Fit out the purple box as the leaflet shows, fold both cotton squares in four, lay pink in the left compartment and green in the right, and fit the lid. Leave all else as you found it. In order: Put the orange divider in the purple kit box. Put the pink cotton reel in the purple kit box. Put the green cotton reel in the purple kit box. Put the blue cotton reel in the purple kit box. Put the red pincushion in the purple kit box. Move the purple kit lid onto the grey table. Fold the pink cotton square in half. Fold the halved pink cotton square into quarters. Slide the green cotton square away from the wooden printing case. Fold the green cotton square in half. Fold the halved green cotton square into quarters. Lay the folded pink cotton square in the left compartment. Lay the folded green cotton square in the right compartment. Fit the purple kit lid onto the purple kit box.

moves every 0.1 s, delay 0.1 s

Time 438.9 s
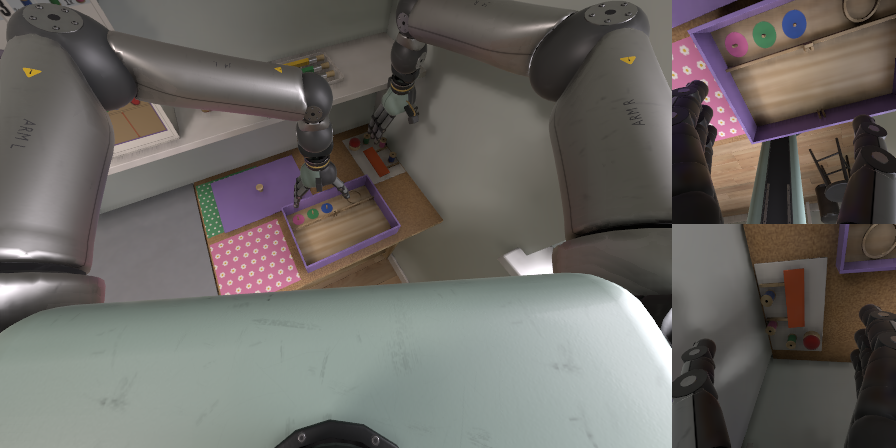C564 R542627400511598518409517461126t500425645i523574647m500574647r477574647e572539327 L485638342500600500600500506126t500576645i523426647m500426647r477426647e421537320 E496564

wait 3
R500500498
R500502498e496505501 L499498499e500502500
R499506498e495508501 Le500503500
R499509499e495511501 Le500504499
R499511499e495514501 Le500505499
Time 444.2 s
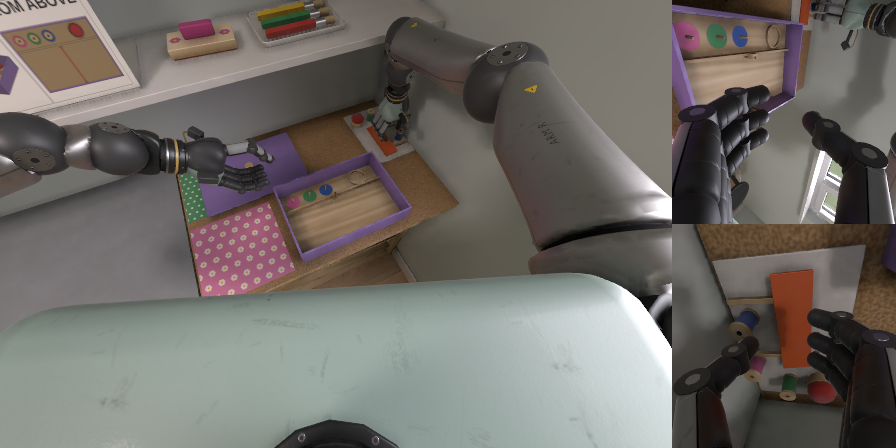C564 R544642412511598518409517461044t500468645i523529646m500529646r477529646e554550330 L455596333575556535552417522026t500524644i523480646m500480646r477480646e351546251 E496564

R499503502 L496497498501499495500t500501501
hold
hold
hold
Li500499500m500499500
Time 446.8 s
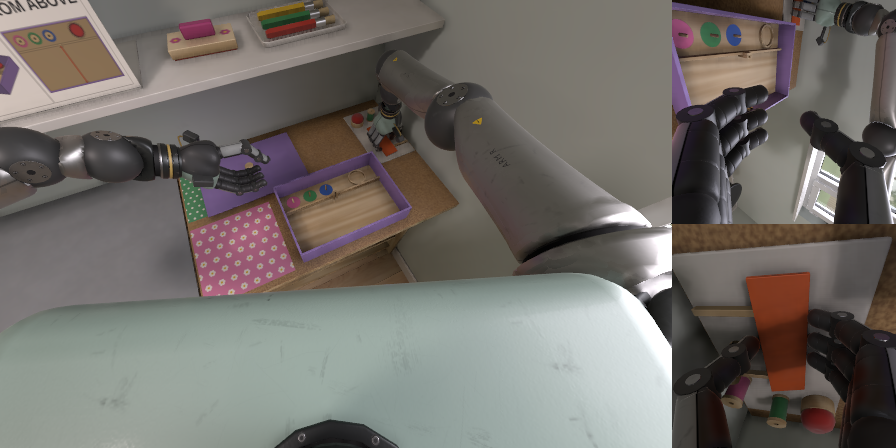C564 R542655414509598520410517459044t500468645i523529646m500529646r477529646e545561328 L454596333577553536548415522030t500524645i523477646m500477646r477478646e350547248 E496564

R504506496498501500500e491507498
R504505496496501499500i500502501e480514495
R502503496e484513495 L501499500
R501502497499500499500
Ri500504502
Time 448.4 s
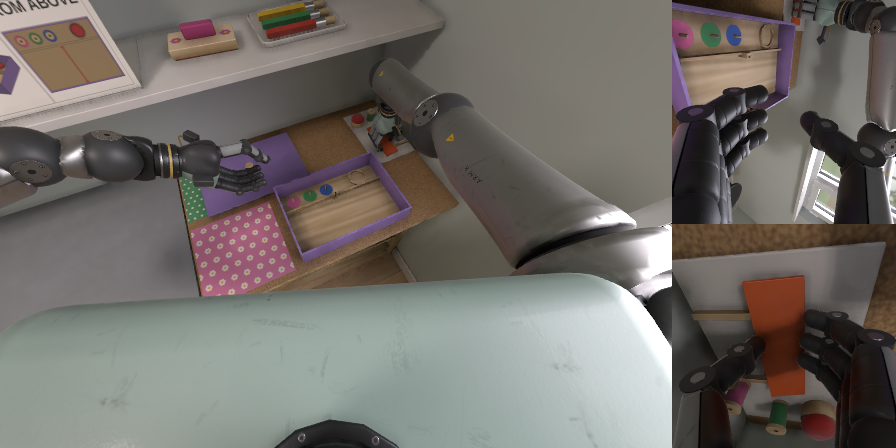C564 R542656413510598515410516459029t500475644i523525646m500522646r477519646e540565327 L454596333577553536548415522030t500524645i523477646m500477646r477478646e351547248 E496564

Rt500508499m500496499r500498500
hold
Rt500509498i500495500m500494499r500498500
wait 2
R502499497
R503494496e507491503
R503488495e513482505
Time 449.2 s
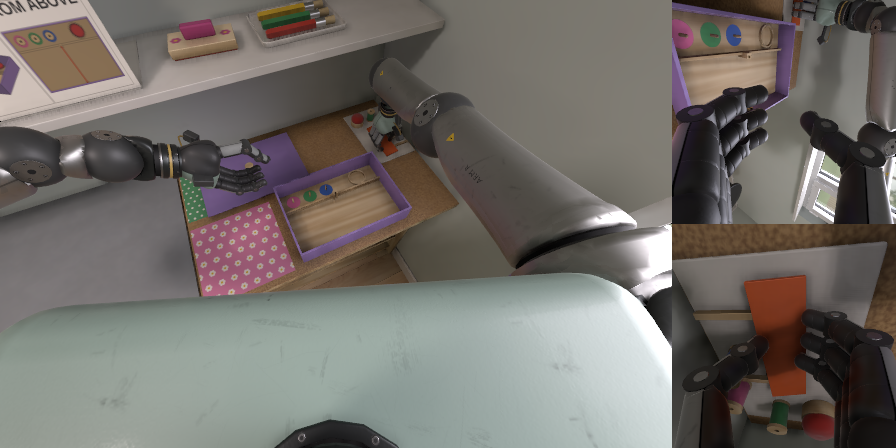C564 R542655413510598515410516459029t500477644i523524646m500523647r477516645e541563327 L454596333577553536548415522030t500524645i523477646m500477646r477478646e350547248 E496564

R503483493
R502480491i500494498
R502481490
R502487492
Rt500506499i500494499m500497500r500497500
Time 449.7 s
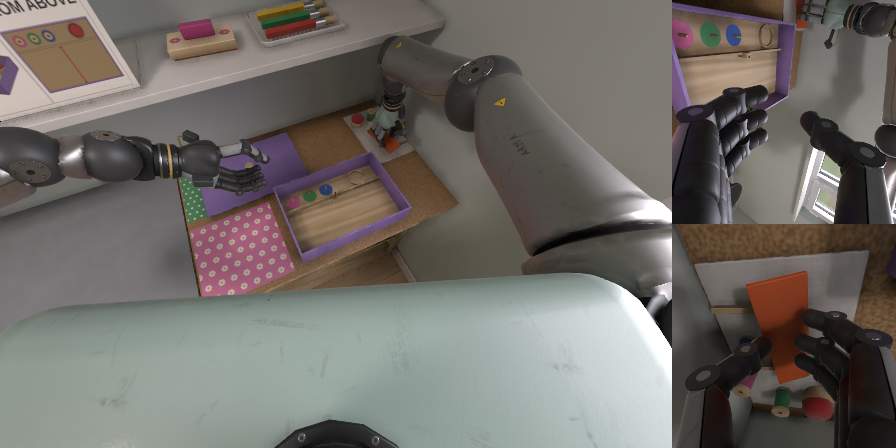C564 R543647410510598516410516459016t500483643i523521646m500517646r477516645e553551330 L454596333577553536548415522030t500524645i523477646m500477646r477478646e350547247 E496564

Rt500505499m500496499
Rt500496503i500500501m500502501r500502501
Rt500494503i500501501m500503501
Ri500501501
hold
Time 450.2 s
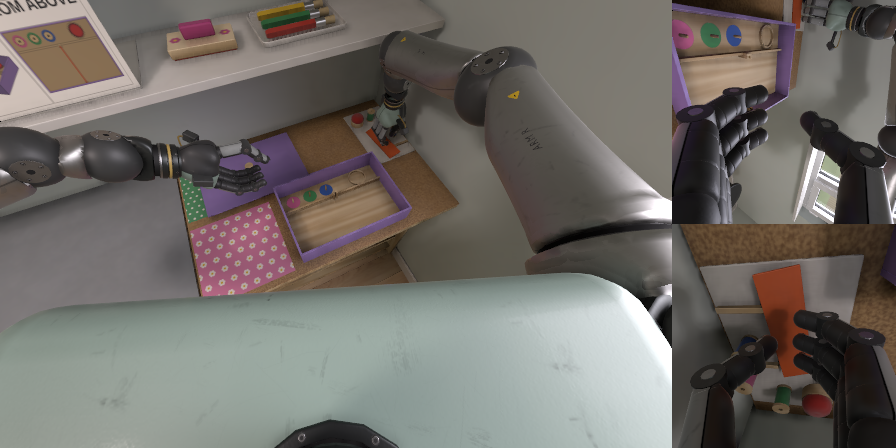C564 R543646410510598516410516459017t500483644i523518646m500517646r477517646e553551330 L454596333577553536548415522030t500524645i523477646m500477646r477478646e350547247 E496564

hold
R505502493498497498500t500498500m500501500r500501500
R509506488496493496500t500495500i500504500m500505500r500505500
R510509486495492496500t500492500i500507500m500508500r500508500
R509510488495494497500t500490500i500510500m500510500r500510500
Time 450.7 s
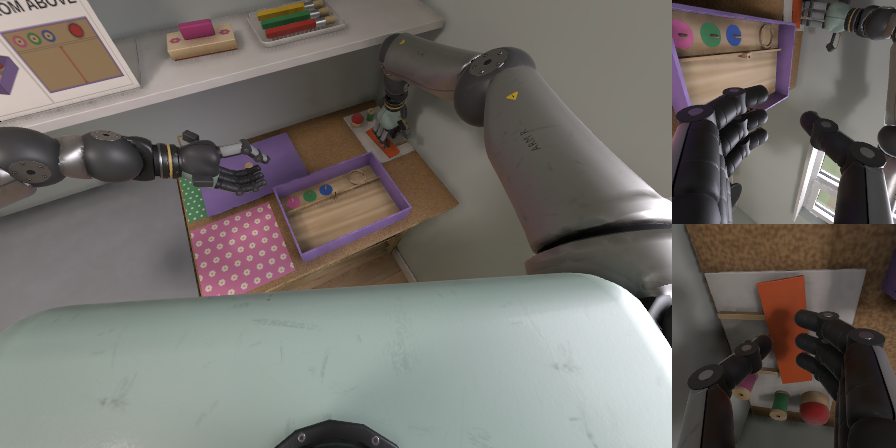C564 R545648407513598512414518453024t500478645i523520646m500520646r477520646e553551330 L454596333577553536548415522030t500524645i523477646m500477646r477478646e350547247 E496564

R506512492497496498500t500491500i500509500m500509500r500509500
R503513496
R502512497
R501509498m500501500r500501500
R500505498
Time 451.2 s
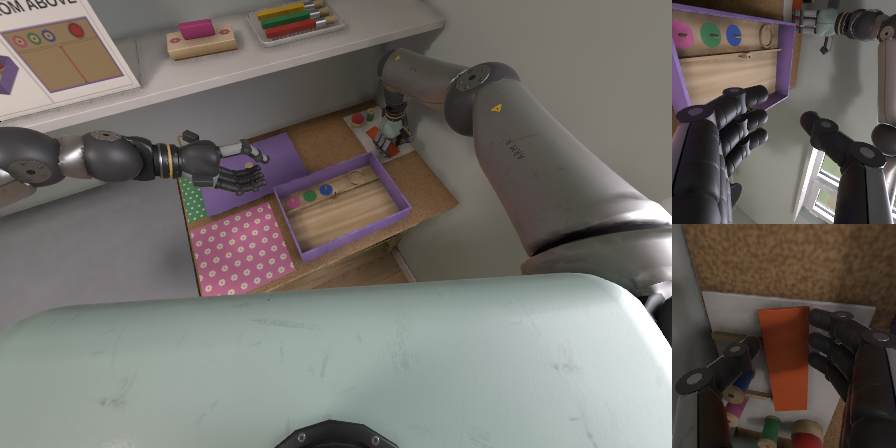C564 R547655405515598509417518448044t500469645i523530647m500530646r477530646e550556329 L454596333577553536548415522030t500524645i523477646m500477646r477478646e350547247 E496564

hold
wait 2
Rt500503500i500498500m500498500r500497500
R502501498t500507500i500494500m500494500r500494500
Rt500510500i500491500m500491500r500491500
Rt500501499i500501500m500497500r500501500
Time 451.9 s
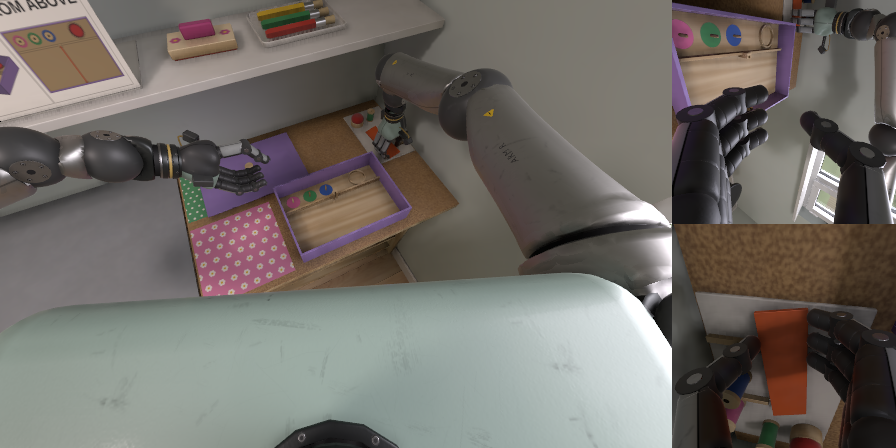C564 R546656405515598509417518448040t500470645i523528646m500527646r477527646e549557329 L454596333577553536548415522030t500524645i523477646m500477646r477478646e350547248 E496564

Rt500504499i500500499m500501500r500500499
Rt500508498i500497499m500497499r500497499
Rt500507499m500497500
Rt500507499
Rt500505499m500497500r500496500
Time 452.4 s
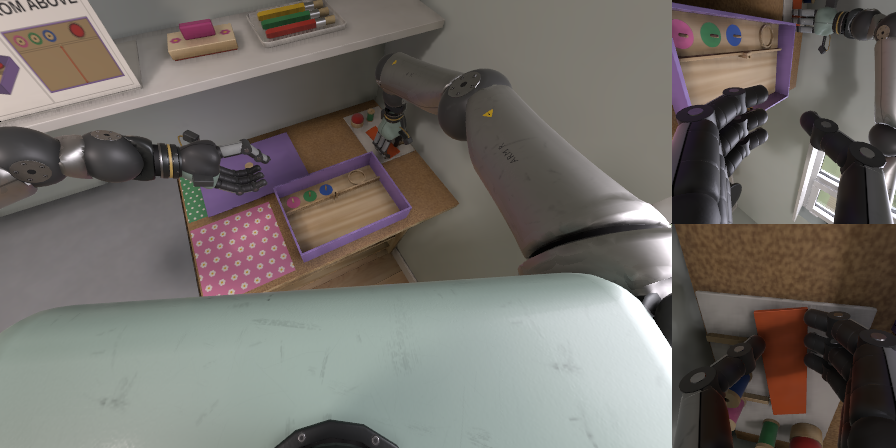C564 R546656405515598510417518448032t500476644i523525646m500525646r477525646e549557329 L454596333577553536548415522030t500524645i523477646m500477646r477478646e350547248 E496564

Rt500505499i500496500m500496499
hold
Rt500506498m500496499r500496499
R503502498t500507498i500496500
R503499498
R503495497
R502489497
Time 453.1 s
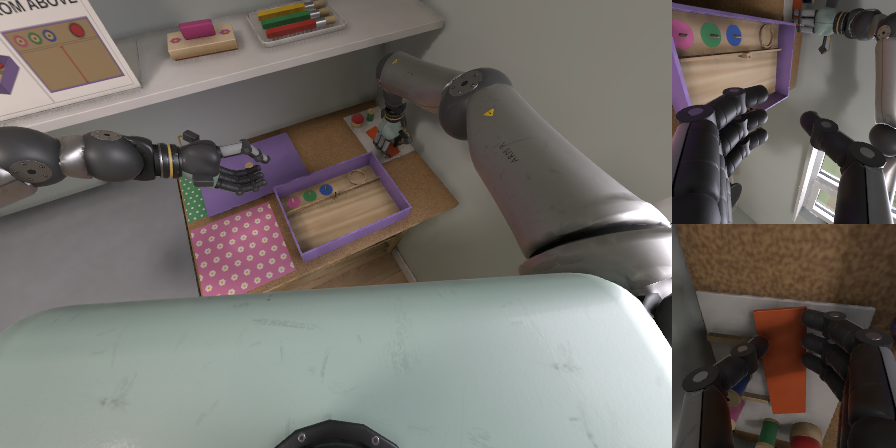C564 R547655405515598509417518448029t500477644i523524647m500524646r477523646e550556329 L454596333577553536548415522030t500524645i523477646m500477646r477478646e350547248 E496564

R501483496
R501479494
R501480493
R501486495
hold
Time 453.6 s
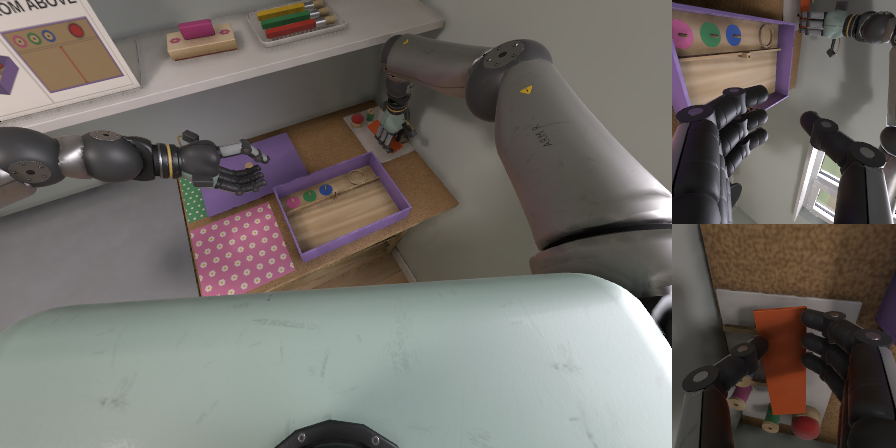C564 R546646403515598510417518448029t500477644i523524647m500524646r477523646e557548330 L454596333577553536548415522030t500524645i523477646m500477646r477478646e350547247 E496564

hold
hold
hold
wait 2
R502500499
hold
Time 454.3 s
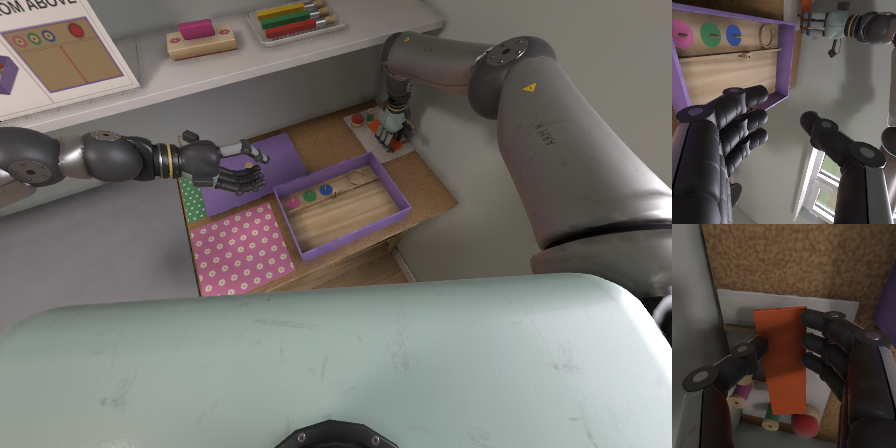C564 R546646403515598510417518448029t500477644i523524647m500524646r477523646e557548330 L454596333577553536548415522030t500524645i523477646m500477646r477478646e350547247 E496564

hold
hold
R502486496 L503501499t500499500i500501500m500501500
R502474493 L504503500
R499466487499501502500 L505504501
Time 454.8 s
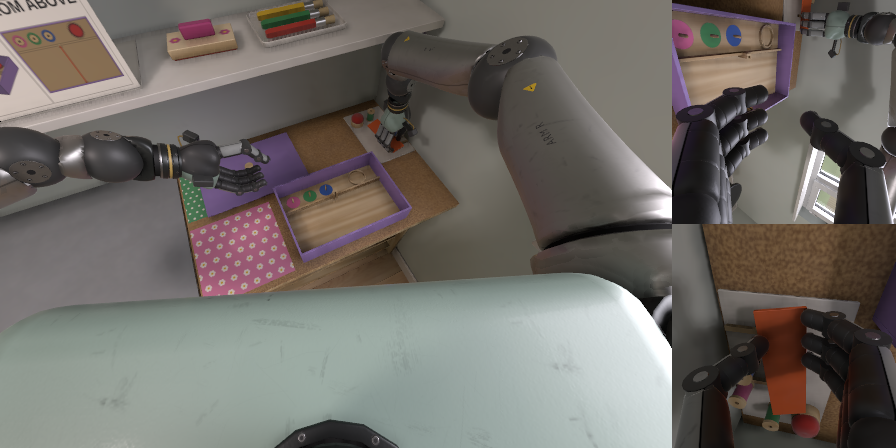C564 R547645403515598509417518448029t500477644i523524647m500524646r477523646e558546330 L454596333577553536548415522030t500524645i523477646m500477646r477478646e350547247 E496564

R493465481498501504500 L505505501
R487466475496501507500 L504505501
R481469469495501509500 L504505500
R476472466495502510500e520479493 L504504500
R474478465494502510500e516479492 L504504501
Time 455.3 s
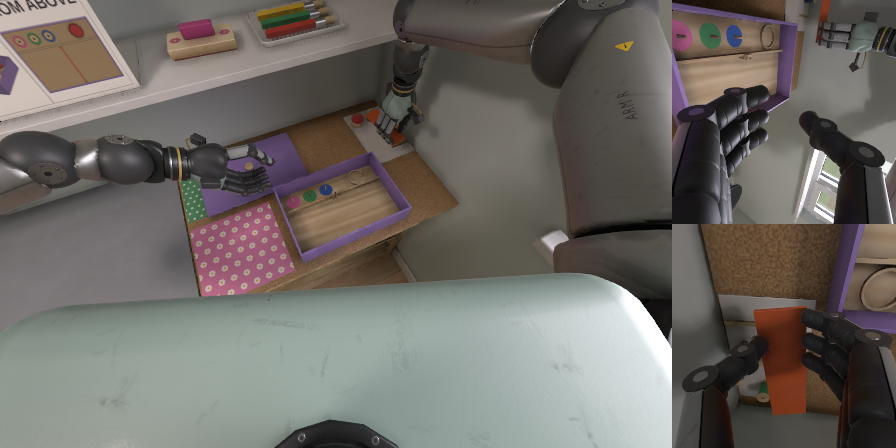C564 R539625391504600505414506449029t500477644i523524647m500524646r477523646e574530326 L456599334577553535548415522028t500523645i523478646m500478646r477478646e351548251 E496564

R473485462494502510500e517488493 L504504501
R472492461494501510500 L504504501
R471494460493501510500 L504504501
R471496460493502510500 L504504501
R470496460494502510500 L504504501
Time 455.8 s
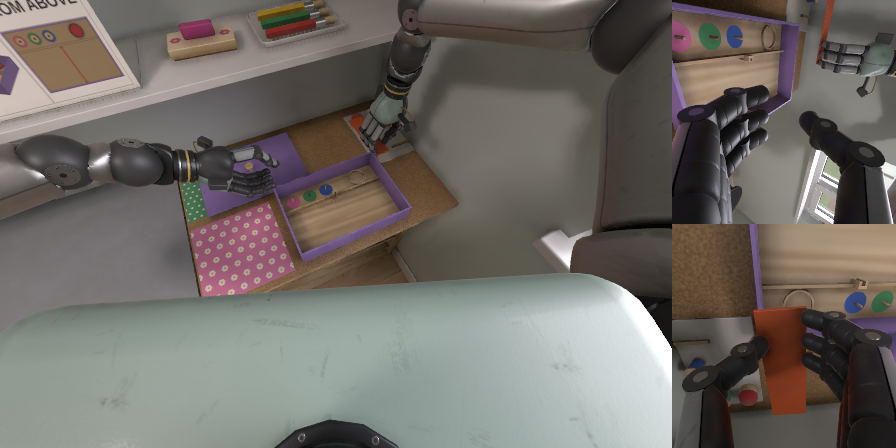C564 R523619371486599494414485452029t500477644i523524647m500524646r477523646e584529323 L458602335577553536548415522028t500523645i523478646m500478646r477478646e351548254 E496564

R471497460494501510500 L504504500
R471497461494501510500 L504504500
R470497460494501510500e511509497 L504504501
R471496461494501510500 L504504501
R471496460494502510500e508517498 L504504500
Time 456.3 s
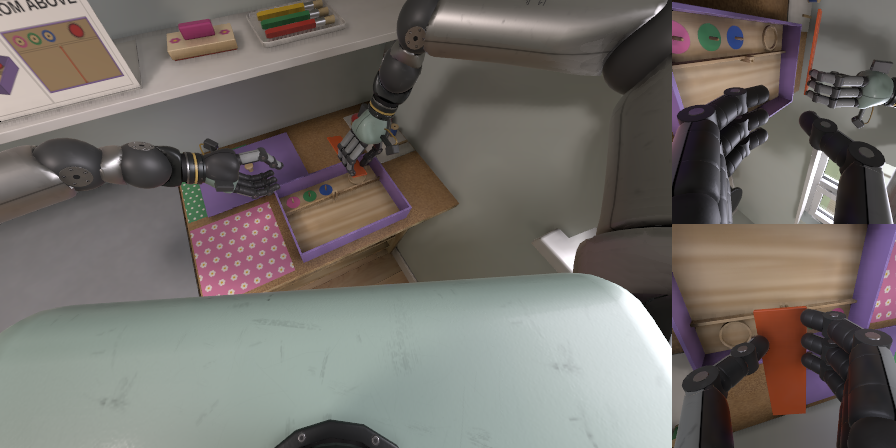C564 R506616349469594485417465457029t500477644i523524647m500524646r477523646e591534321 L460604336577553536548415522028t500523645i523478646m500478646r477478646e352549256 E496564

R471496460494502510500e508523499 L504503500
R472496462494501510500e504520499 L504503501
R476497468495501508500 L503504501
R482498475496501506500 L503504501
R490498485
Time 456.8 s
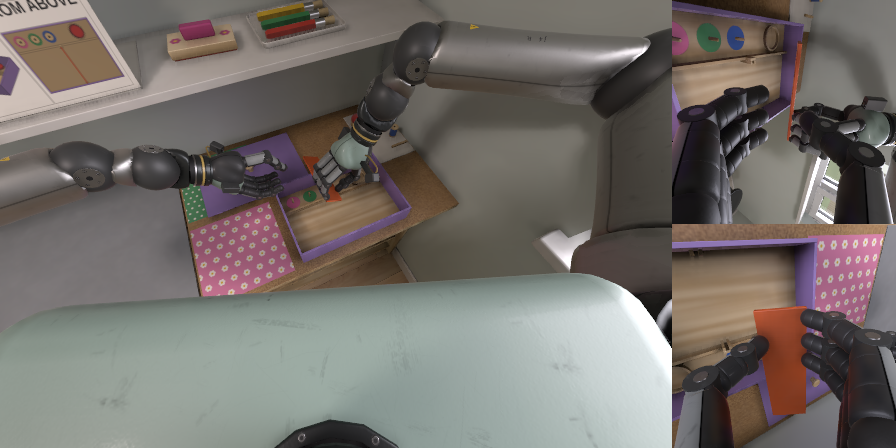C564 R491615330454586477422449464029t500477644i523524647m500524646r477523646e593543321 L461607337577553536548415522028t500523645i523478646m500478646r477478646e353550259 E496564

R498499495500500502500
hold
hold
hold
hold
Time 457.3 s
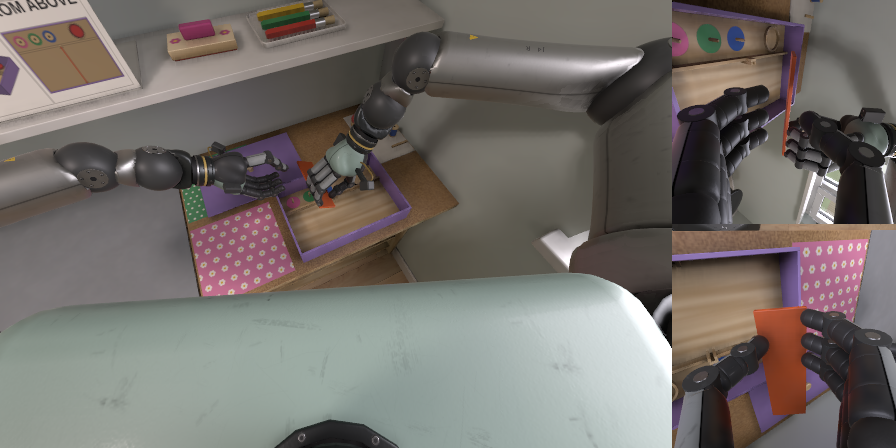C564 R489615328452584476424446464029t500477644i523524647m500524646r477523646e594544320 L462607337577553536548415522028t500523645i523478646m500478646r477478646e353550259 E496564

R500500499
R500500500
hold
R501499499
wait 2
L511504502
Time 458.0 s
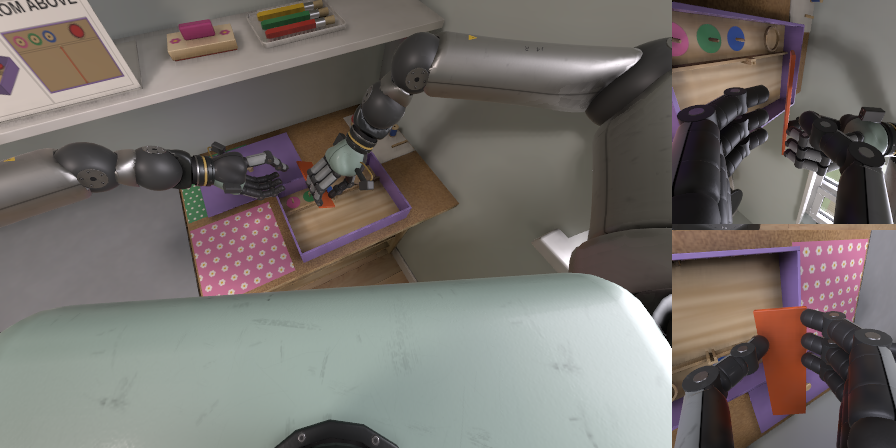C564 R489615328452584476424446464029t500477644i523524647m500524646r477523646e594544321 L462607337577553536548415522028t500523645i523478646m500478646r477478646e353550259 E496564

L520508506501501499500
L523510508
L522510508501500499500
L520509506501500499500
L517508505
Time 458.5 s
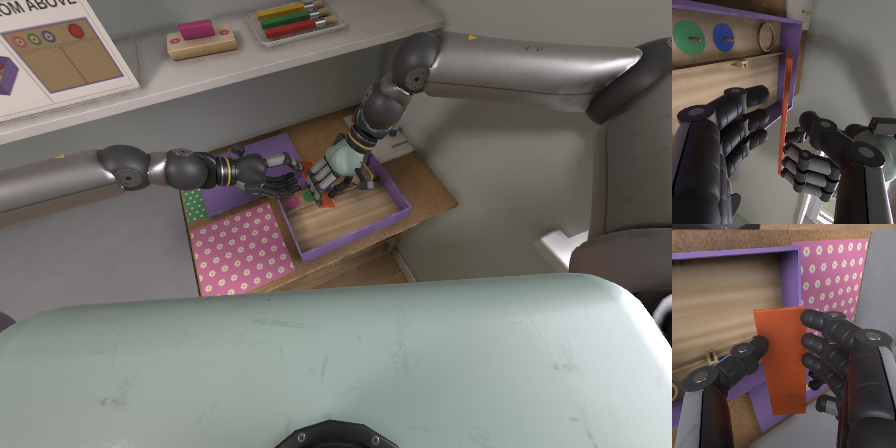C564 R489615328452584476424446464029t500477644i523524647m500524646r477523646e594544320 L472613341579551535546414521028t500523645i523478646m500478646r477478646e357554271 E496564

L515508505
L514507505501500500500
L509505503
hold
hold
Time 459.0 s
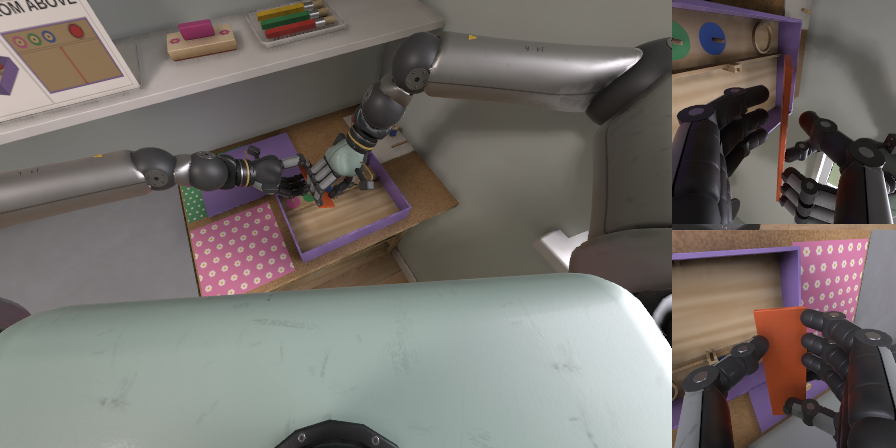C564 R489615328452584476424446464029t500477644i523523647m500524646r477523646e593544320 L478616343579550536546414520028t500523645i523478646m500478646r477478646e360557276 E496564

hold
hold
Lt500499500i500501500m500501500r500501500
Lt500495500i500505500m500505500r500505500
hold
Lt500495500i500505500m500505500r500505500
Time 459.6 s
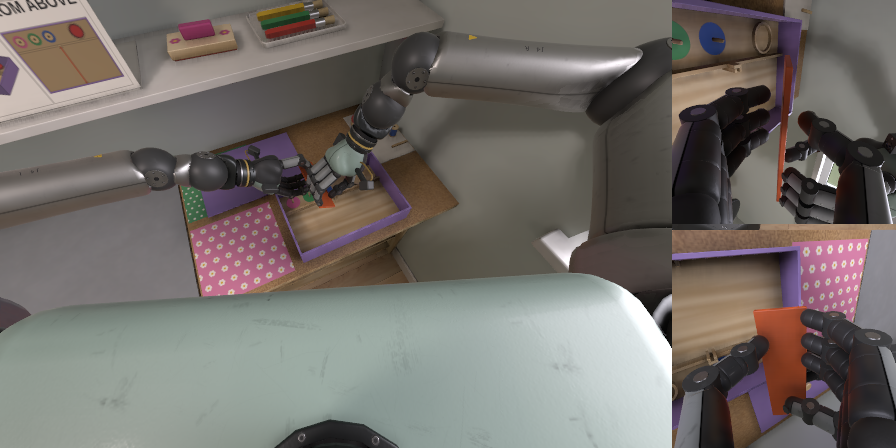C564 R489615328452584476424446464029t500477644i523524647m500524646r477523646e594544320 L478616343579550536546414520022t500520645i523481646m500481646r477481646e360557276 E496564

Lt500495500i500505500m500505500r500505500
Lt500495500i500505500m500505500r500505500
Lt500495500i500505500m500505500r500505500
Lt500495500i500505500m500505500r500505500
Lt500495500i500505500m500505500r500505500
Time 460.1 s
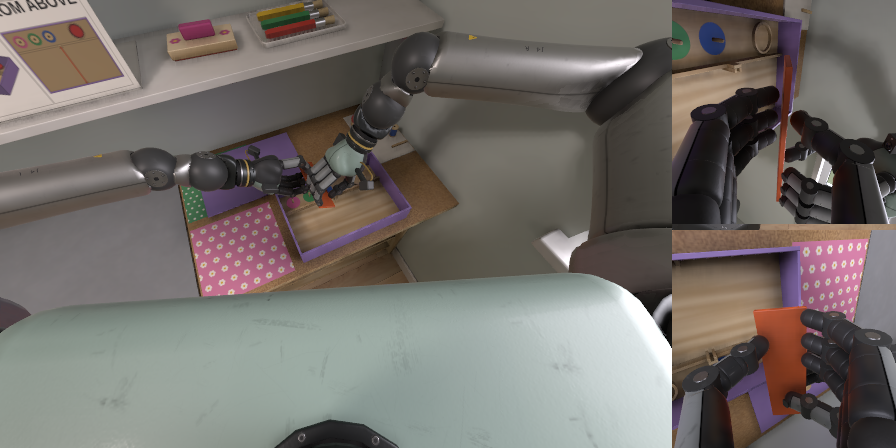C564 R489615328452584476424446464029t500477644i523524647m500524646r477523646e594544320 L478616343579550536546414520008t500514645i523488647m500488647r477488647e360557276 E496564

Lt500495500i500505500m500505500r500505500
Lt500495500i500505500m500505500r500505500
Lt500501500i500501500m500502500r500505500
Lt500495498i500503499m500503499r500503499
Lt500485492i500507496m500507496r500507496
Lt500476486i500512494m500512494r500511494
Lt500475486i500513494m500513494r500512494
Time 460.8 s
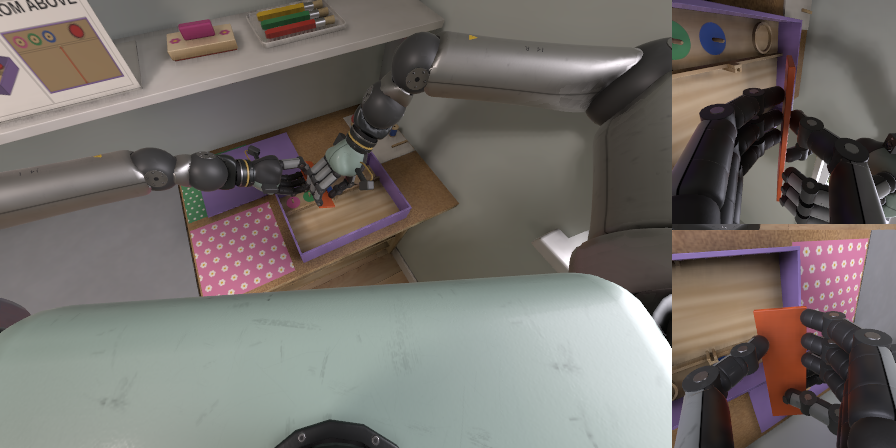C564 R489615328452584476424446464029t500477644i523524647m500524646r477523646e594544320 L478616343579550536546414520000t500510644i523493646m500493646r477493646e360557276 E496564

Lr500512494
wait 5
Rt500506498r500497499
Rt500499499i500502499m500502500r500502500
Rt500491501i500507500m500507501r500507501
Rt500488501i500509500m500509501r500509501
hold
Rm500504500
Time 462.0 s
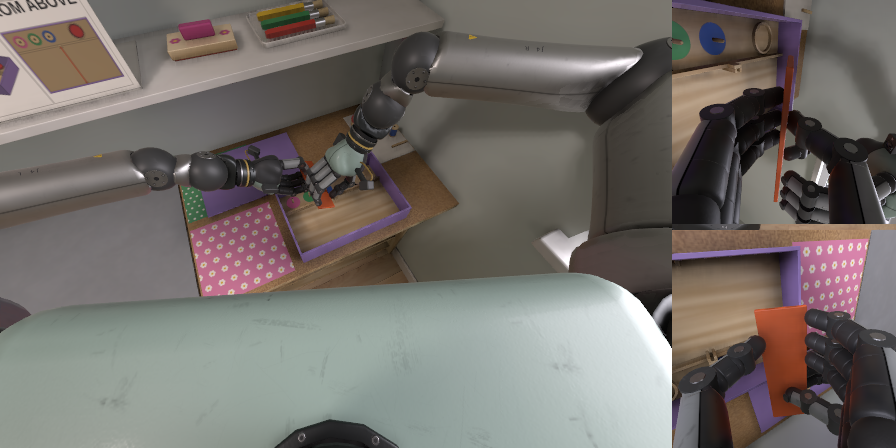C564 R489615328452584476424446464039t500472644i523529647m500529647r477529647e594544320 L478616343579550536546414520000t500509644i523492646m500492646r477492646e360557276 E496564

hold
hold
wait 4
R504493501
R511482505
R518481514501500497500
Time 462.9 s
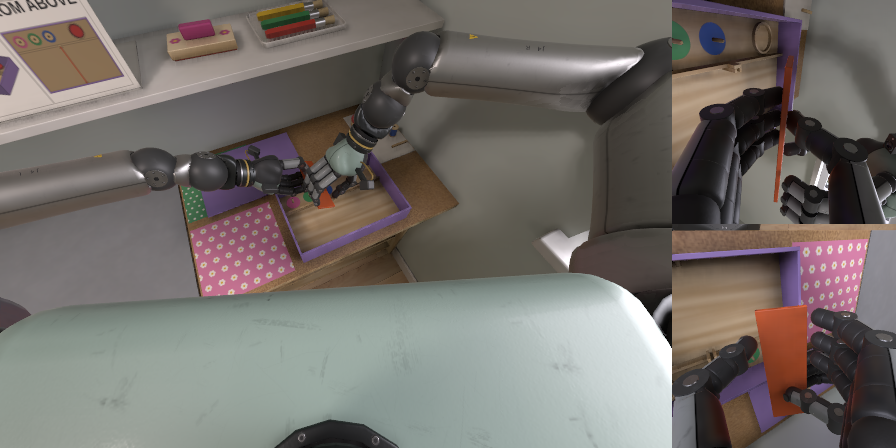C564 R490613329452584476424446464049t500466645i523533647m500533647r477532647e595542319 L478616343579550536546414520000t500509644i523492646m500492646r477492646e360557276 E496564

R524490526503500494500
R526500535504500491500 L503500499498500503500
R526505539505500490500 L507503499496500508500t500478487r500514493e509491518
R525507539505500490500 L511506500494500512500e514487527
R526508538505500489500e482485506 L513507499493500515500e523485534
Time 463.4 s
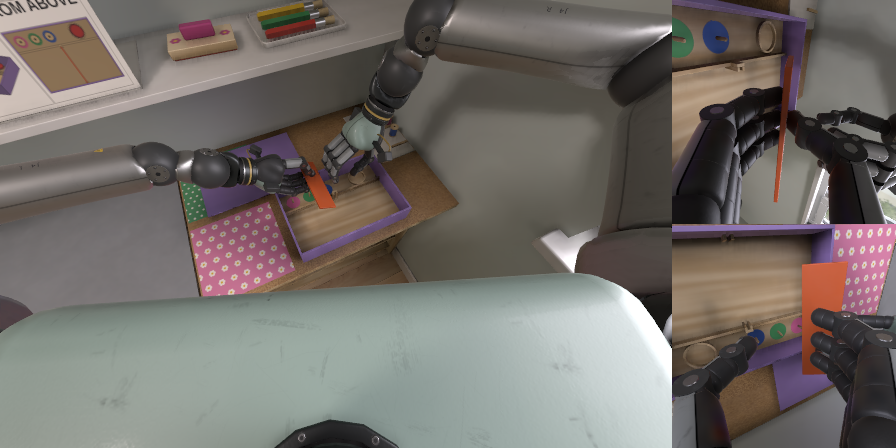C564 R502610344462590481418457462049t500465645i523533647m500533647r477532647e593536320 L479617343576555534551417522000t500509644i523492646m500492646r477492646e362555280 E496564

R526508537506500489500e479481506 L514507499493500517500
R526507538506500489500e478479505 L515507499492500517500
R526507539506501489500e476485506 L515508499492500517500
R525508539506501490500e475493507 L514508499492500517500
R525508539506500490500 L514508499492500517500
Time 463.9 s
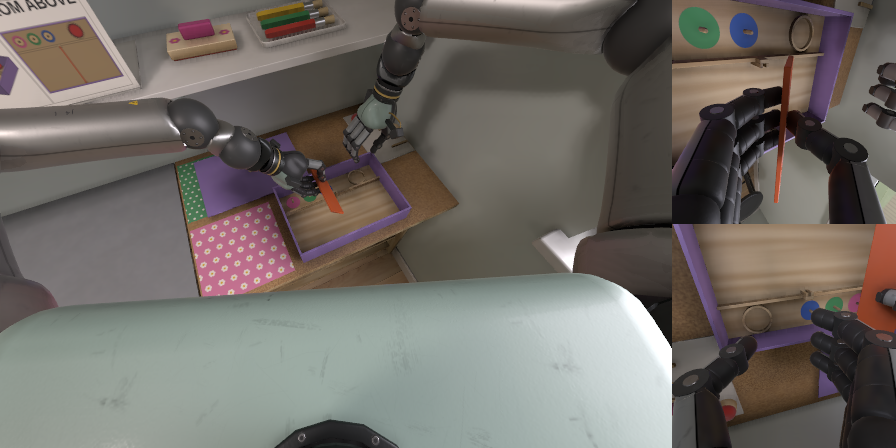C564 R516615365480597490412478459049t500465645i523533647m500533647r477532647e583527323 L486622343556579525572439532000t500509644i523492646m500492646r477492646e377546299 E496564

R525508538506500489500 L515508499493500517500
R523507534506500490500 L515508499493500518500
R518506527505500492500 L514508499492500517500
R512503518503500495500 L515508498492499517500
R505501507 L515508499492499517500
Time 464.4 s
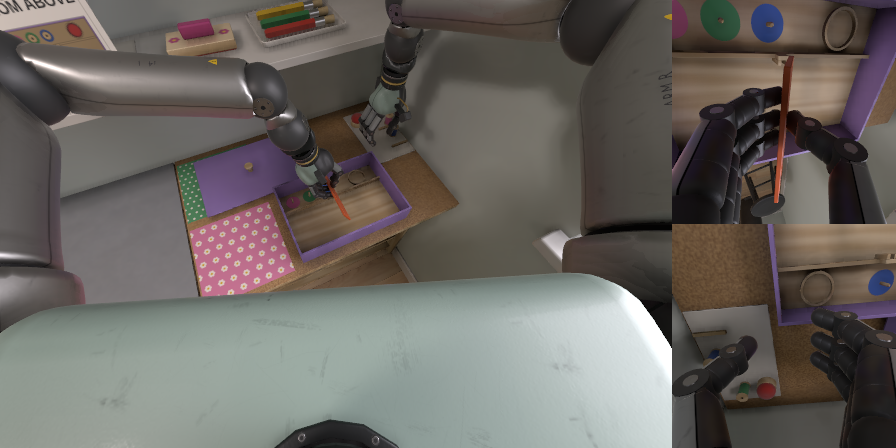C564 R529620385498600499409497458049t500465645i523533647m500533647r477532647e570526326 L492627343527595512587470539000t500509644i523492646m500492646r477492646e404537315 E496564

R501500500501500499500 L513508499493500516500
R500499498 L512507498494500514500e553492507
L508504498496500509500e539492503
L503501499499500504500
hold
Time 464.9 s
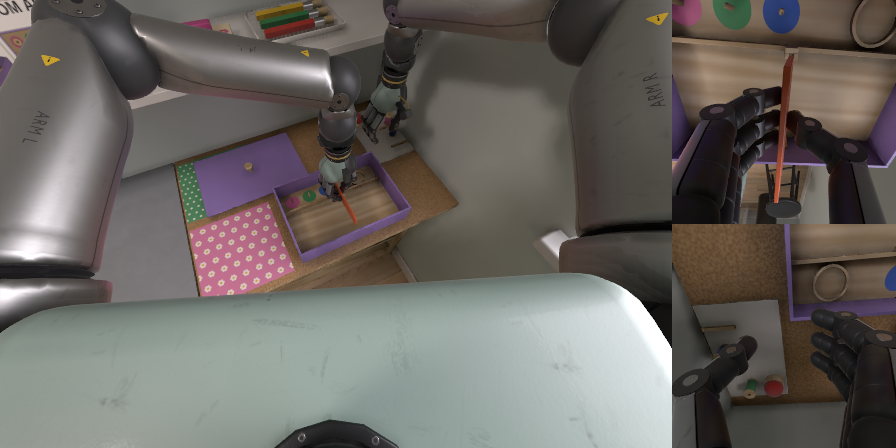C564 R530621387500600500409500458049t500465645i523533647m500533647r477532647e568527326 L498632342501600500591499541000t500509644i523492646m500492646r477492646e431533321 E496564

Lt500478488m500514494r500513494
hold
L500499499
hold
R499499498
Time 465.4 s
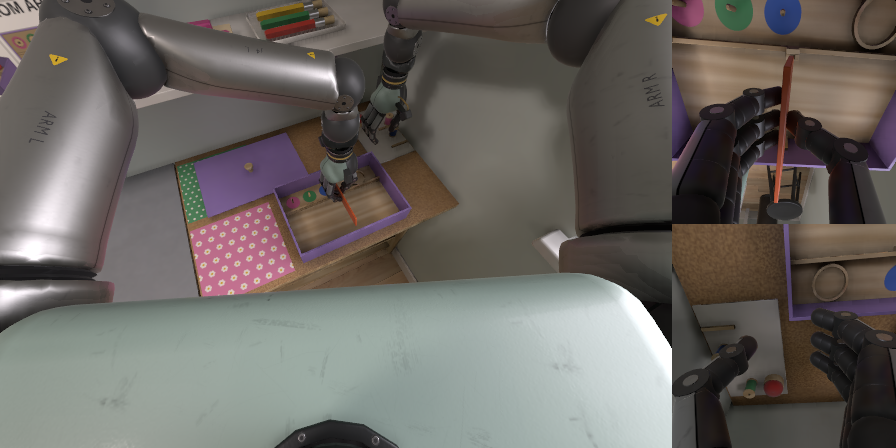C564 R530621387500600500409500458049t500465645i523533647m500533647r477532647e568527326 L498632342500600500591499541000t500509644i523492646m500492646r477492646e433533321 E496564

hold
hold
hold
L503501498497500504500e518495499
L506503498495500507500e535491498
L507505499496500506500
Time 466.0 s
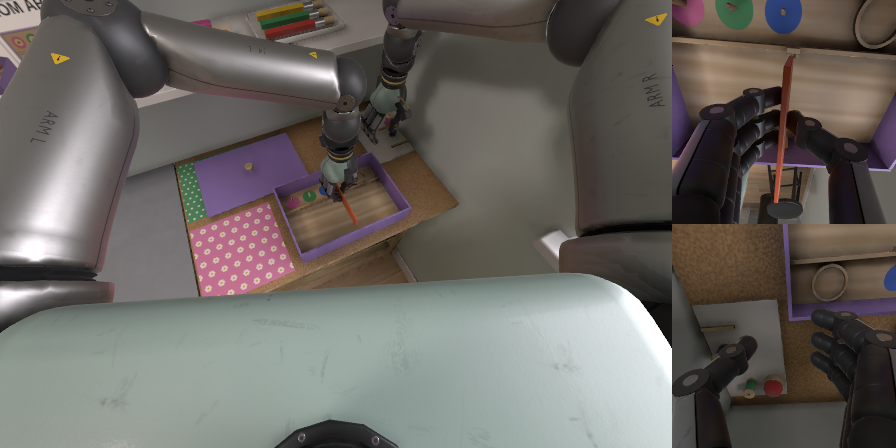C564 R530620387500600500409500458049t500465645i523533647m500533647r477532647e569527326 L499633342498600499591502541000t500509644i523492646m500492646r477492646e436532321 E496564

L505506499498500503500
R499499498 L501509498499500502500
L499510498
L498511498
L499510499
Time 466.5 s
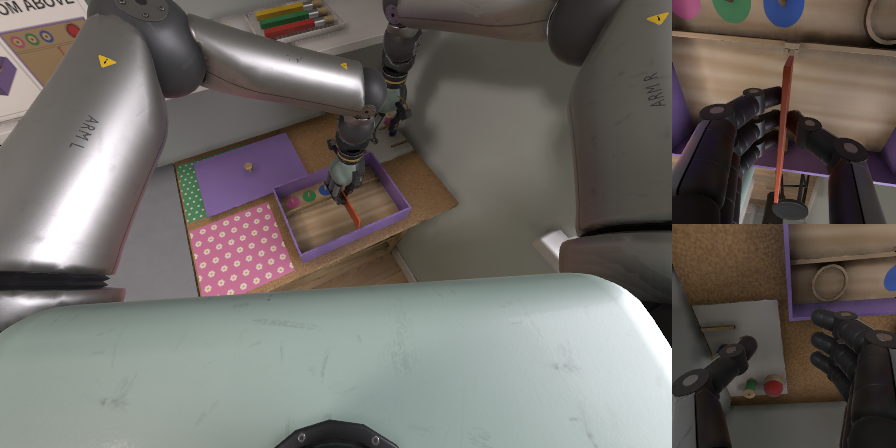C564 R530620387500600500409500458049t500465645i523533647m500533647r477532647e568527326 L501638342491599494591510541000t500509644i523492647m500492646r477492646e445534321 E496564

L500506499i500514493m500514493
hold
hold
L499500498
L499500498501500500500
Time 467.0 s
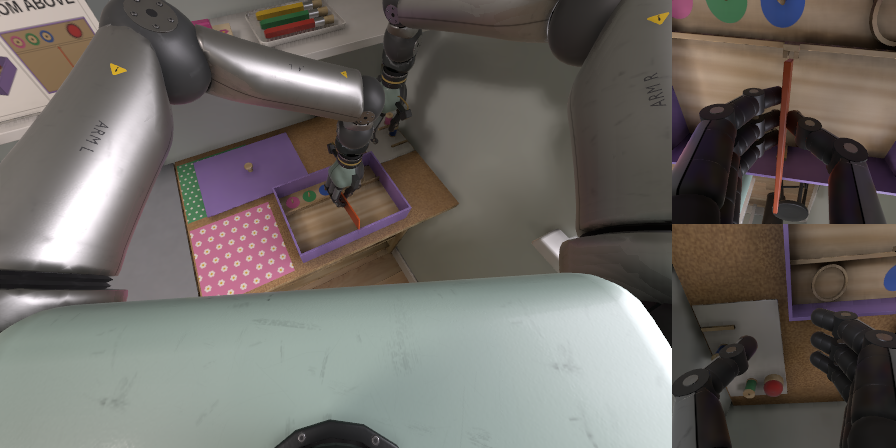C564 R530620387500600500409500458049t500465645i523533647m500533647r477532647e568527326 L501640342491599494591510541000t500509644i523492647m500492646r477493646e445535321 E496564

L500501497506501503500
L501503496511501505500
L501504497508501504500
L499503499
L498504499
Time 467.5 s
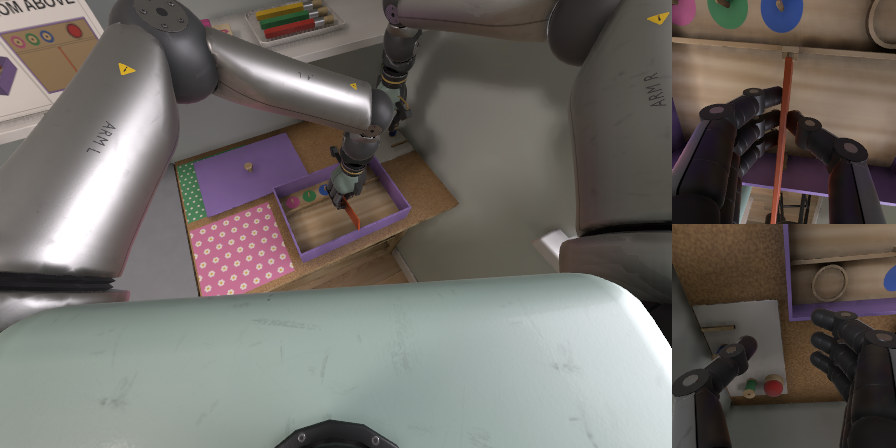C564 R530620387500600500409500458049t500465645i523533647m500533647r477532647e568527326 L501642341487599504591511541000t500509644i523492646m500492646r477493646e448534321 E496564

L498505499
L499505499
L500504499
L500504499502500500500
L499505498502500501500
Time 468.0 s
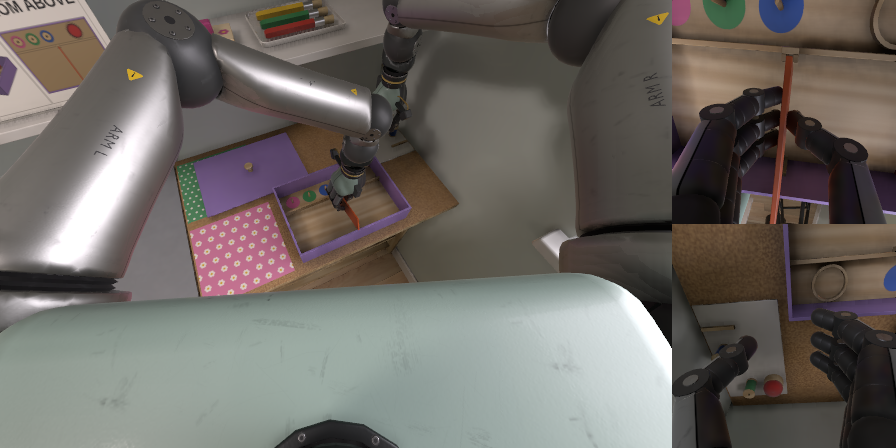C564 R530620387500600500409500458049t500465645i523533647m500533647r477532647e568527326 L501644341487599504591510541000t500509644i523492646m500492646r477493646e449536321 E496564

L499506498502500501500
L500505499502500501500
L500503499
hold
L499500499501500500500
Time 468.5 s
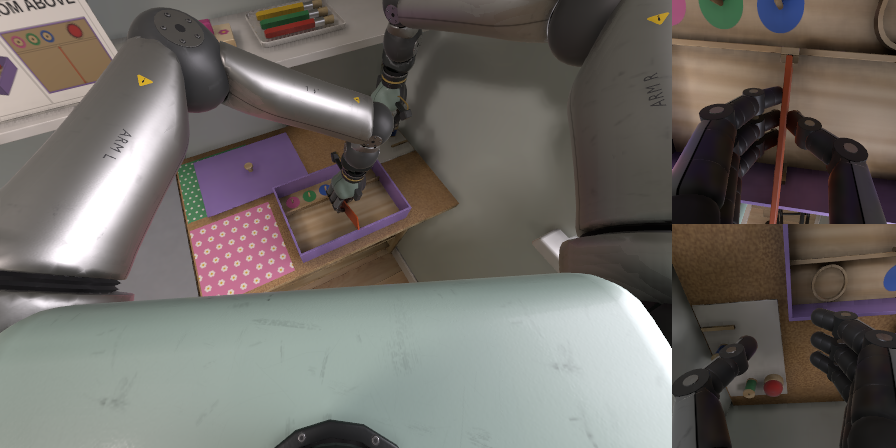C564 R530620387500600500409500458049t500465645i523533647m500533647r477532647e568527326 L501646341485599506591511541000t500509644i523492647m500492646r477493646e450537321 E496564

hold
hold
L500495499505500502500
L500491498509500504500
L501488497511500505500
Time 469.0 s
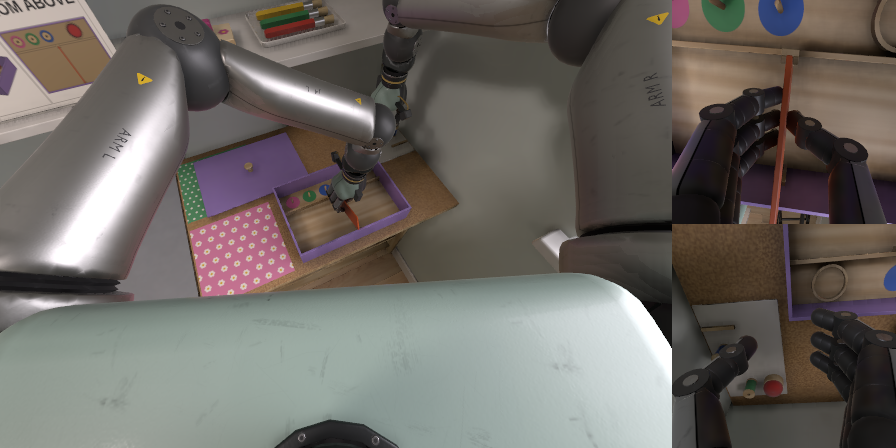C564 R530620387500600500409500457049t500465645i523533647m500533647r477532647e568527326 L501645341483598512590510542000t500509644i523492646m500492646r477493646e452536320 E496564

L501488497511500506500t500479489i500515493r500512495
L500489498510500505500
L500491498509500505500
L499494498
L499498499502500501500
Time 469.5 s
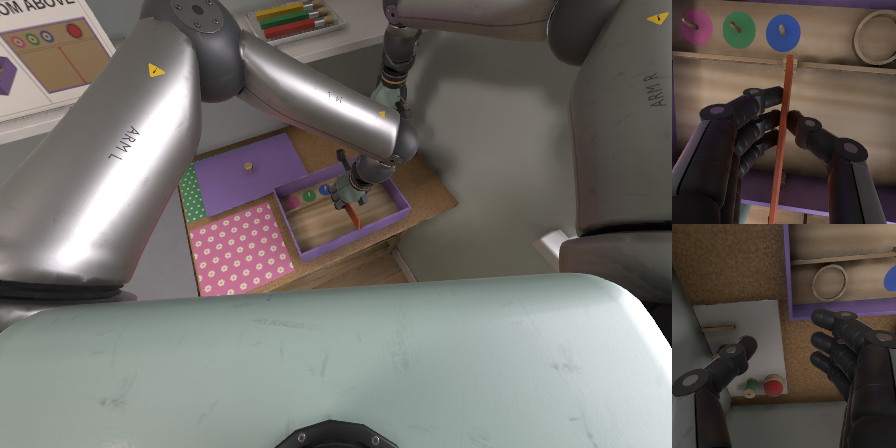C564 R530620387500600500409500458049t500465645i523533647m500533647r477532647e568527326 L501640341475593527589511543000t500509644i523492646m500492646r477493646e459532318 E496564

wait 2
L499499499
hold
L498499499
L497499499
hold
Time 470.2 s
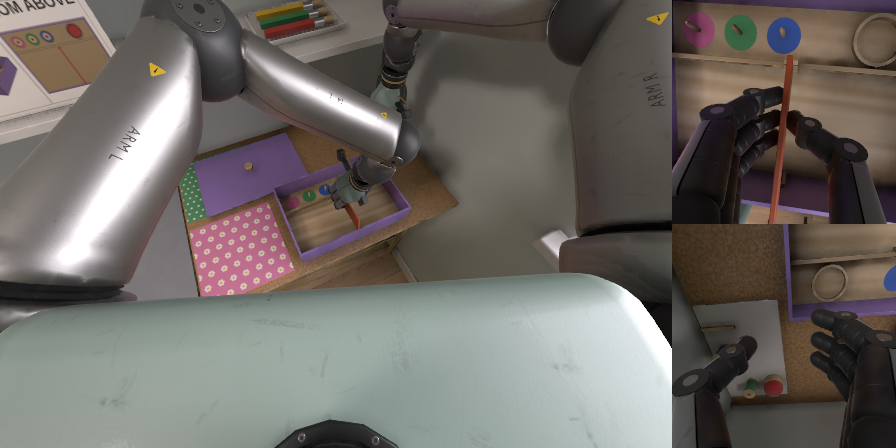C564 R530620387500600500409500458049t500465645i523533647m500533647r477532647e568527326 L501640341475593527589511544000t500509644i523492646m500492646r477493646e458532318 E496564

hold
hold
L499503498505500502500
L499505498509500503500
L499506497507500502500
L499504498
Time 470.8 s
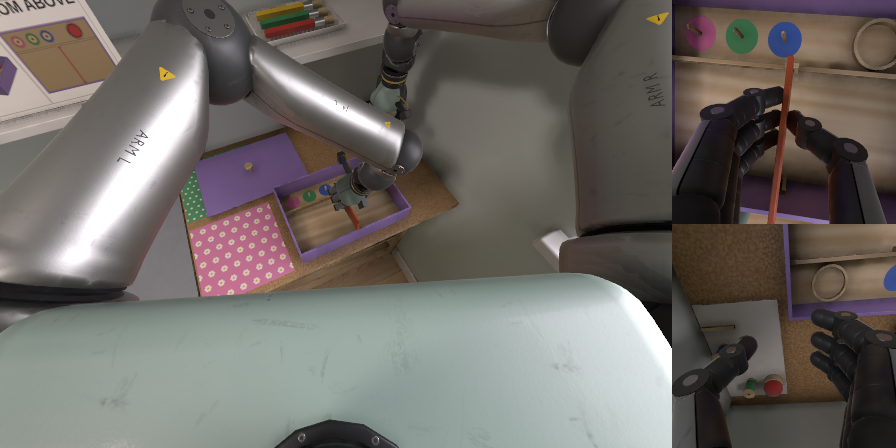C564 R530620387500600500409500458049t500465645i523533647m500533647r477532647e568527326 L501641341473590534589510544000t500509644i523492646m500493646r477493646e462533317 E496564

L499504499
L499505500
L499505499
L499504499
L499504499502500501500
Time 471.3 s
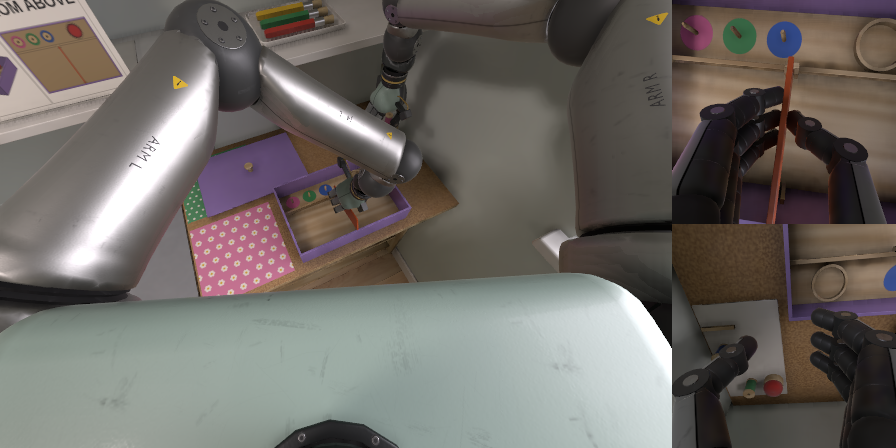C564 R530620387500600500409500457049t500465645i523533647m500533647r477532647e568527326 L500644341473590535589510545000t500509644i523492646m500493646r477493646e463535317 E496564

L499505498
L500505498502500501500
L500505498502500501500
L499503498
L499501499
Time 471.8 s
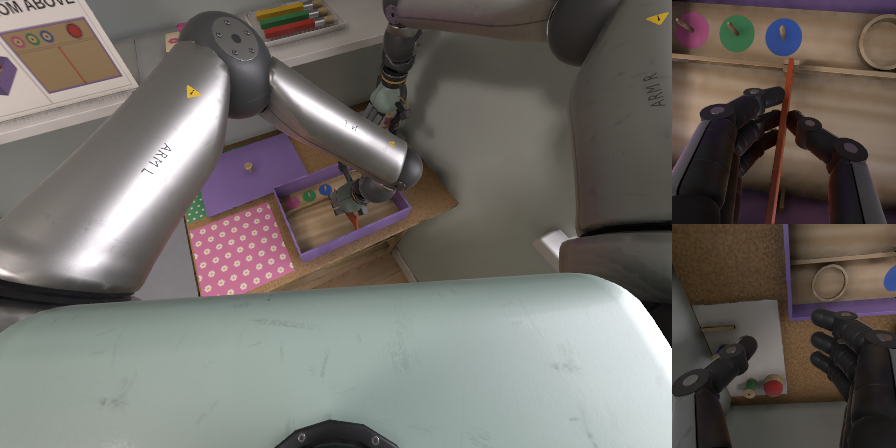C564 R530620387500600500409500458049t500465645i523533647m500533647r477532647e568527326 L501646341471588537589510545000t500509644i523492646m500493646r477493646e465537317 E496564

hold
hold
L499496498506500503500
L499493498512499505500
L499493498513500505500e517510494
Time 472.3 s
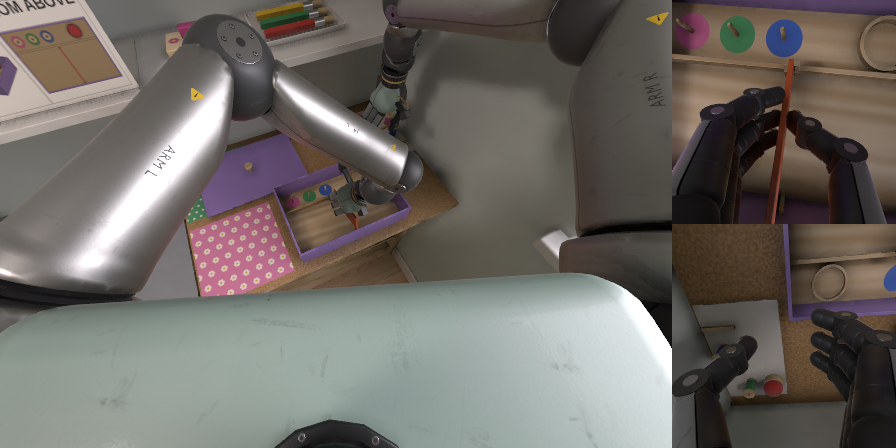C564 R530620387500600500409500457049t500465645i523533647m500533647r477532647e568527326 L501646341469585542588510546000t500509644i523492646m500493646r477493646e470537315 E496564

L499495499e505511499
hold
hold
hold
hold
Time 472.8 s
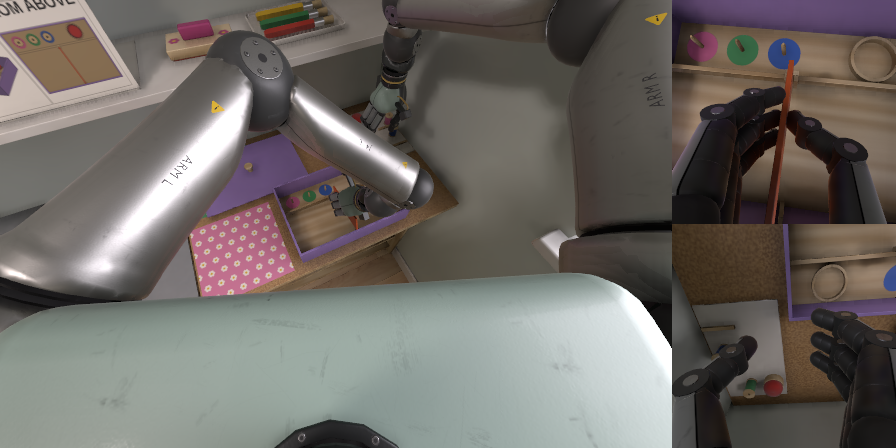C564 R530620387500600500409500457049t500465645i523533647m500533647r477532647e568527326 L500644341466581549588509546000t500509644i523492646m500493646r477493646e471540315 E496564

L499499499501500500500
hold
hold
L498499499501500500500
hold
